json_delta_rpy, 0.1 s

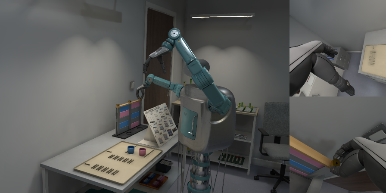R 211 -765 284, 0 0 -100, 49 -87 0, 19, tips 13 31 124, 23 65 124, 3 66 123. L 478 184 624, 0 0 -100, -100 0 0, 96, tips 15 12 123, 21 -106 124, 4 -106 125. Base. Camera 1038 1493 750, -35 -92 -18, -93 35 4

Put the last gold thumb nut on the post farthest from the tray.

{"right": {"position": {"x": 0.5, "y": -0.5, "z": -0.1}, "rotation": {"roll": -0.1, "pitch": 0.0, "yaw": -10.0}, "grip": 0.05}}
